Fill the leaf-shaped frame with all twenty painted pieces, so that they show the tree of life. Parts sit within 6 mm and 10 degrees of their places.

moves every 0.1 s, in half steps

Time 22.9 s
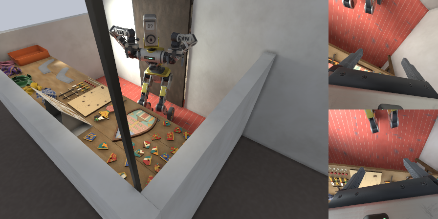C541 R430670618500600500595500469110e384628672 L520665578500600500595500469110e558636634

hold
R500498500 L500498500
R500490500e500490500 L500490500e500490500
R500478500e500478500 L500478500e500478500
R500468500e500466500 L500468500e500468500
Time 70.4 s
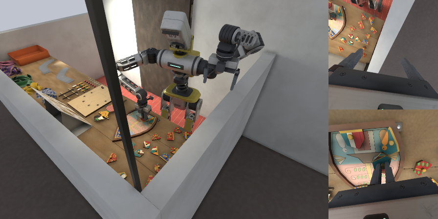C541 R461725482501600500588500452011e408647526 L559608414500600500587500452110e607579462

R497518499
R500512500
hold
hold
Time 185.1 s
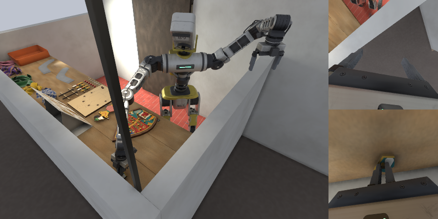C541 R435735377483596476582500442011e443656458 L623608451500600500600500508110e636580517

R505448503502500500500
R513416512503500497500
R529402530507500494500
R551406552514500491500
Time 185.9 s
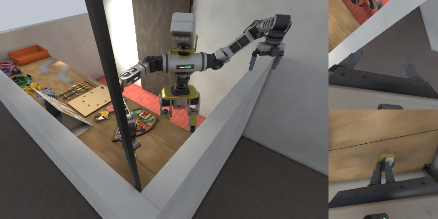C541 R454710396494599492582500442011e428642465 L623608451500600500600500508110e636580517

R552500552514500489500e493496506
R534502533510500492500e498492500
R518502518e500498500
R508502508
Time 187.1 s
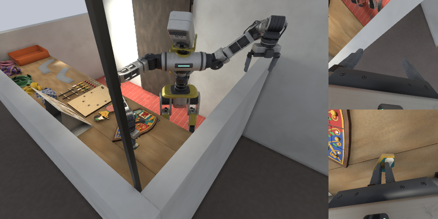C541 R449710415500600500576500435011e421641477 L614608446500600500600500499110e634579512

B482501435
R498500501 L499500498 B480501429
R499500503 B479501426
L498500501 B480502427
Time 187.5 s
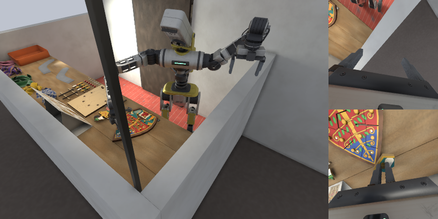C541 R425710444500600499560500420011e411641510 L593608439500600500597500478110e626579499

B482502432
R502500499 B484501440
B486500451
L502500499 B490500464
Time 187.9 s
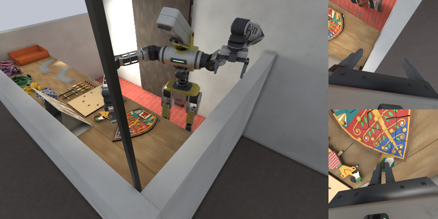C541 R411710470500600499546499411011e408641539 L575608437500600500592500462110e618579490

R502500499 L503500500 B494500479
R502500496503500500500
R503500495 L504502499
hold
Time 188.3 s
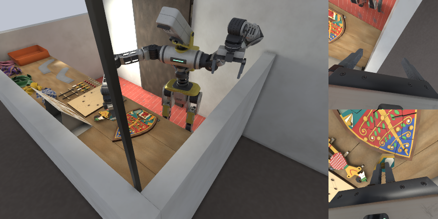C541 R410710473500600501544501410011e408641544 L573608437500600500591500460110e616579489

hold
hold
R509502511498496501500
R518504524498492504500
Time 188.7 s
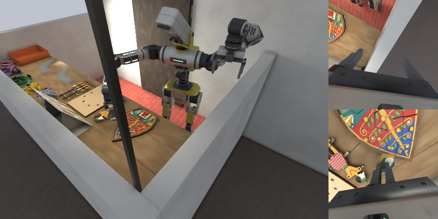C541 R411710474499600500546500411011e408641545 L573608437500600500591500459110e617579489

R534508548497484505500
R548510567495476507500
R560514581492468509500
R567516585492464509500
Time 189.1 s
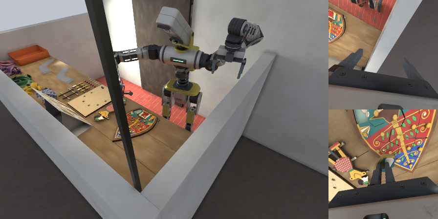C541 R421712489493600494562500422011e405641557 L573608437500600500591500459110e617579489

R569520588491462511500
R568522587491462511500
R568526584488460511500
R564530579487456509500
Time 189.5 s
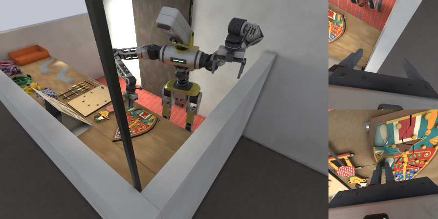C541 R435717507488598483582500443011e404642572 L573608437500600500591500459110e617579489

R556534568485458508500
R545534551488464505500
R528530529491476502500
R512526514494486502500
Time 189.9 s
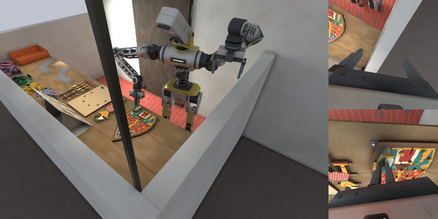C541 R444724517490596473593499463011e406643581 L573608437500600500591500459110e617579489

R504520505498492501500
R500514500
R500508500500500500500
hold
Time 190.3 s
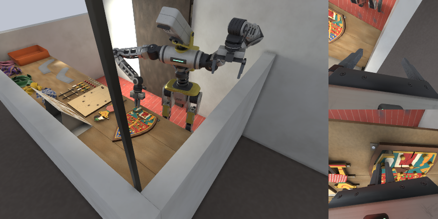C541 R444727517490595472594500465011e406644581 L573608437500600500591500459110e617579489

R500500500
hold
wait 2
R500508497500498500500
R500516497
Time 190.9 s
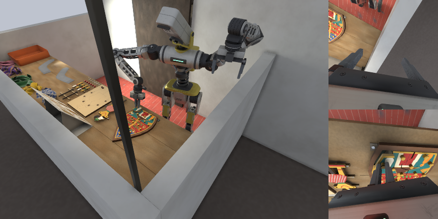C541 R444728517490595472594500465011e406644581 L573608437500600500591500459110e617579489

R502522499500498500500
R500524500
R500522497e498504483
R500518497
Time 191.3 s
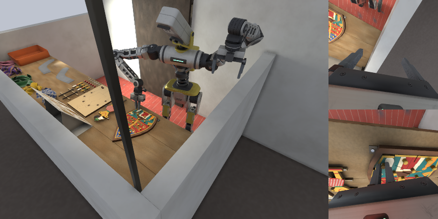C541 R444732516490595472594500466011e405646579 L573608437500600500591500459110e617579489

hold
hold
hold
R500502500
R500496503
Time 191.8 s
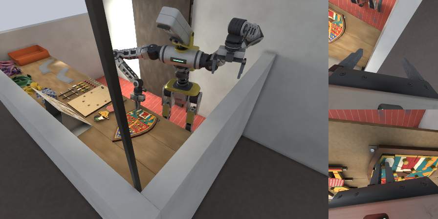C541 R444732516490595472594500466011e405645578 L573608437500600500591500460110e617579489

R500496506
R499498508
R501504507
R501508504
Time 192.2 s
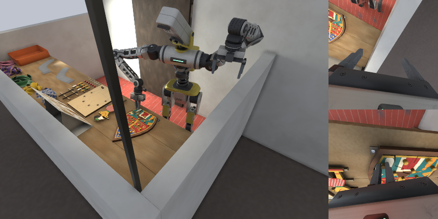C541 R444732517490595471594499466011e406645579 L574608437500600500591500460110e617579489

R500512500
R499514498
R500512500
hold
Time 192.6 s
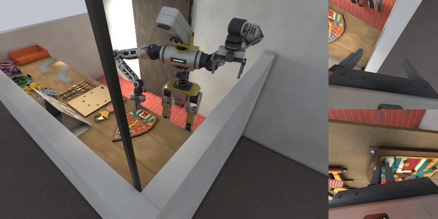C541 R444733517490595471594500466011e405646578 L573608437500600500591500459110e617579489

hold
R500506503500500500517
hold
hold
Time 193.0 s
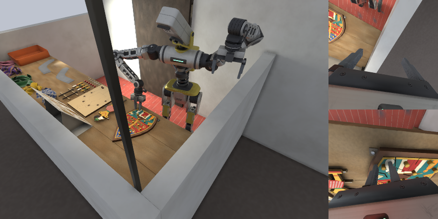C541 R444734517490595471594500466028e406646578 L573608437500600500591500459110e617579489

hold
R499492498
R499478498
R497452500502500499500
R494424502504500499500
